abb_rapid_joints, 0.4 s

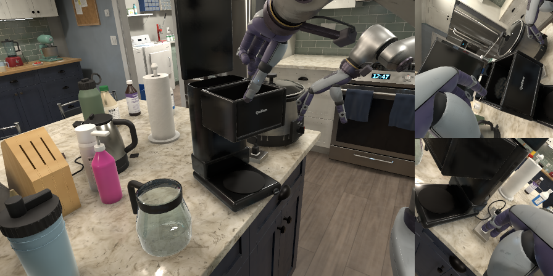R joints -39 -9 122 -46 57 58, 371 -182 207, -1 1 -100, 100 -4 -1, 106, tips 16 -12 136, 28 115 137, 5 116 138, -18 116 134. L joints -24 15 47 9 75 -61, 508 161 403, 49 -9 -87, -28 93 -25, 63, tips 17 7 137, 28 -108 138, 6 -36 98, -11 -31 88. Camera 358 709 535, 38 -83 -41, -92 -39 -6
T_ROB_R: MoveAbsJ [-39.5,-8.6,122.4,-45.9,56.5,58.2], vmax, fine, tool0;
T_ROB_R: g_MoveTo 105.6;
T_ROB_R: Set_thumb [16.5,-12.5,135.6];
T_ROB_R: Set_index [28.4,114.7,137.3];
T_ROB_R: Set_middle [5.5,115.9,138.0];
T_ROB_R: Set_ring [-17.6,115.8,133.9];
T_ROB_L: MoveAbsJ [-24.0,15.3,47.1,8.5,75.0,-60.9], vmax, fine, tool0;
T_ROB_L: g_MoveTo 62.6;
T_ROB_L: Set_thumb [16.7,6.7,137.0];
T_ROB_L: Set_index [27.8,-108.4,138.2];
T_ROB_L: Set_middle [5.5,-36.5,98.1];
T_ROB_L: Set_ring [-10.9,-30.7,88.1];

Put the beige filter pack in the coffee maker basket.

T_ROB_R: Set_thumb [16.4,-12.1,135.7];
T_ROB_R: Set_middle [5.5,115.1,138.5];
T_ROB_L: MoveAbsJ [-23.9,15.5,46.5,8.3,75.9,-60.9], vmax, fine, tool0;
T_ROB_L: Set_thumb [16.9,6.7,137.0];
T_ROB_L: Set_index [28.3,-108.3,138.2];
T_ROB_L: Set_middle [5.5,-35.8,98.4];
T_ROB_L: Set_ring [-10.9,-30.7,88.2];
